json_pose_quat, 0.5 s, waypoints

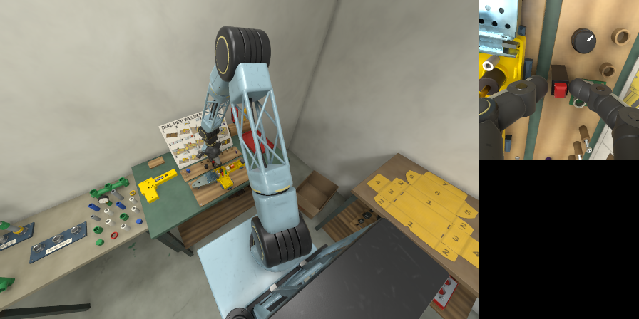R 661 -24 49, 7 1 -100, 98 19 7, 22, tips 0 -24 176, 30 122 160, 0 21 178, -30 125 157. Base. Camera 6 164 876, 55 -32 -77, -51 -86 0
{"arm": {"position": [0.661, -0.024, 0.049], "rotation": [0.024, 0.636, 0.771, 0.026], "gripper": 0.022, "thumb": [0.000, -0.024, 0.176], "index": [0.030, 0.122, 0.160], "middle": [0.000, 0.021, 0.178], "ring": [-0.030, 0.125, 0.157]}, "base": [0.000, 0.000, 0.000]}

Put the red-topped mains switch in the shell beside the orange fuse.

{"arm": {"position": [0.661, -0.024, 0.050], "gripper": 0.000, "thumb": [0.000, -0.021, 0.176], "index": [0.030, 0.124, 0.157], "middle": [0.000, 0.013, 0.176], "ring": [-0.030, 0.124, 0.157]}, "base": [0.000, 0.000, -0.001]}
